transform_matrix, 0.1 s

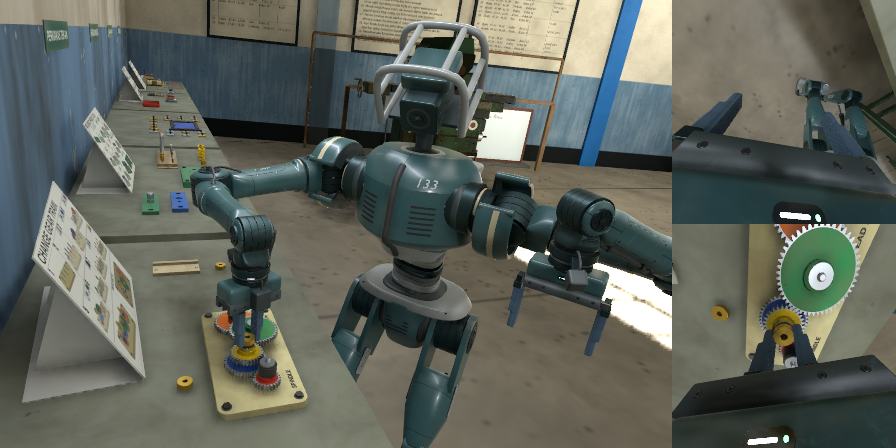R 476 -101 85, 0 0 -100, -98 20 0, 25. L 272 373 208, -1 0 -100, 0 -100 0, 110. Base. Camera 1051 427 607, -80 -50 -34, -56 82 10
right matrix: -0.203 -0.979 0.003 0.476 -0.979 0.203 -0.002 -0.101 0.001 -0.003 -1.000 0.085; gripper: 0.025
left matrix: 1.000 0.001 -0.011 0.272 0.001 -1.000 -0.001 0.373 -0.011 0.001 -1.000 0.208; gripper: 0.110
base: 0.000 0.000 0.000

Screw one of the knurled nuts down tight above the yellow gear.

right matrix: -0.202 -0.979 0.009 0.476 -0.979 0.202 0.000 -0.101 -0.002 -0.009 -1.000 0.086; gripper: 0.035
left matrix: 1.000 0.001 -0.011 0.272 0.001 -1.000 -0.001 0.372 -0.011 0.001 -1.000 0.208
